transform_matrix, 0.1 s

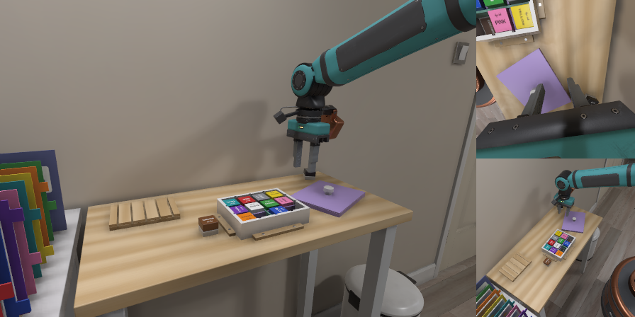R 719 -46 81, 0 1 -100, 100 -6 0, 45. Camera 234 505 294, 80 -54 -27, -56 -83 1
matrix: 0.055 0.998 0.000 0.719 0.998 -0.055 0.010 -0.046 0.010 0.000 -1.000 0.081; gripper: 0.045

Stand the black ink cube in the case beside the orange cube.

matrix: 0.441 0.898 -0.004 0.748 0.898 -0.441 -0.002 -0.098 -0.003 -0.003 -1.000 0.075
